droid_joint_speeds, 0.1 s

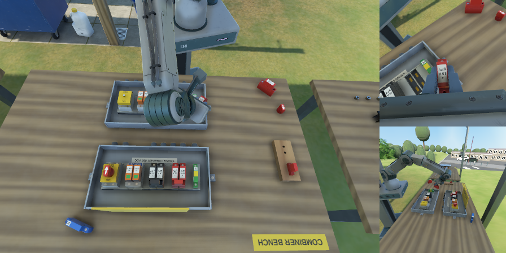R joints 37 55 27 66 6 98 39, 565 -136 122, -41 58 -71, 82 58 0, 17. Torso joints 504. Base. Camera 862 -293 606, -42 18 -89, 31 95 5

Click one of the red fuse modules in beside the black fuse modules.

[0.01, -0.01, 0.02, 0.19, -0.62, 0.27, -0.90, 1.00, 0.000, 0.000, 0.000, 0.00]
